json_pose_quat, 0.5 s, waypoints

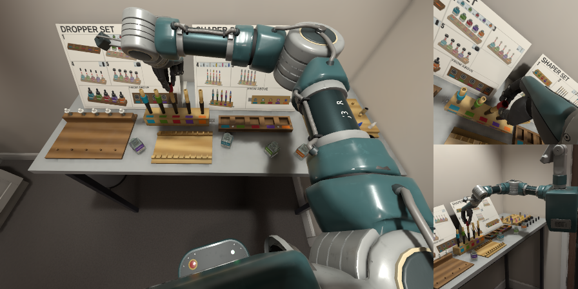R 617 14 176, 2 2 -100, 93 -35 1, 11, tips 15 32 124, 24 58 125, 6 59 125, -10 43 56, -22 42 51. Base. Camera 123 -20 533, 53 -14 -83, -25 -97 0
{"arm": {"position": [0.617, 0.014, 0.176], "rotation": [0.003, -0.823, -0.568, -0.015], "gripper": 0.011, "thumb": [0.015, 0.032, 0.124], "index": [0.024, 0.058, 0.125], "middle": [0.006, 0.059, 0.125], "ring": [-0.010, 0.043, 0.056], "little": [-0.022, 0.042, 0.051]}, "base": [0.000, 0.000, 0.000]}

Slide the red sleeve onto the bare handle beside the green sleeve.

{"arm": {"position": [0.617, 0.014, 0.160], "rotation": [0.002, -0.823, -0.569, -0.001], "gripper": 0.000, "thumb": [0.016, 0.046, 0.120], "index": [0.022, 0.050, 0.123], "middle": [0.005, 0.052, 0.122], "ring": [-0.011, 0.042, 0.056], "little": [-0.021, 0.041, 0.052]}}
